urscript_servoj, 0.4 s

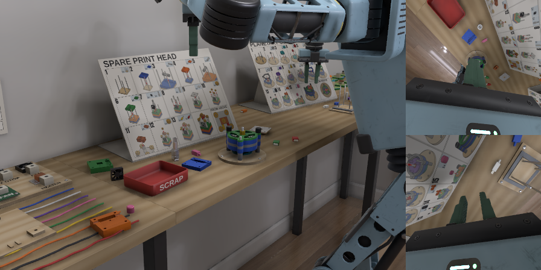R joints 97 78 -88 124 -98 83 -75, 373 -375 118, 1 0 -100, -86 -51 -1, 27. L joints 108 70 -66 115 -80 111 -99, 403 366 301, 0 0 -100, 56 -83 0, 0. Torso joints 466. Base. Camera -246 1253 429, 55 -78 -30, -82 -57 0
servoj([1.6957, 1.3674, -1.5374, 2.1586, -1.7032, 1.4474, -1.3086]) # right
rq_move(192) # right
servoj([1.8879, 1.2160, -1.1597, 1.9991, -1.4036, 1.9311, -1.7290]) # left
rq_move(255) # left
set_torso([0.466])
set_base([0.000, 0.000, 0.0000])

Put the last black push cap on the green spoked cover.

servoj([1.6969, 1.3651, -1.5371, 2.1615, -1.7039, 1.4504, -1.3034]) # right
servoj([1.8865, 1.2211, -1.1593, 1.9993, -1.4039, 1.9290, -1.7336]) # left
set_base([0.006, -0.059, -0.0598])
